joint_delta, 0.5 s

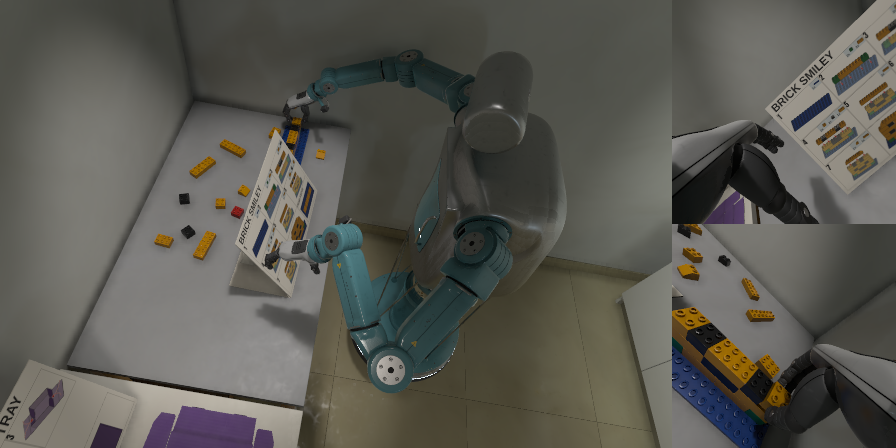R joints 68 55 -84 59 81 -29 5, 598 -462 71, 0 -1 -100, 100 3 0, 27, tips 15 25 125, 20 67 125, 5 67 125. L joints 50 52 -42 130 41 -93 55, 463 233 243, -1 0 -100, -100 0 1, 96, tips 15 12 123, 21 -106 124, 4 -106 125. Torso joints 314. Base. Camera 384 744 1232, 0 -56 -83, -98 -16 11

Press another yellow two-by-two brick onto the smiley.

R494494501491504506491485t502523493i500486496m500492497 B500500500
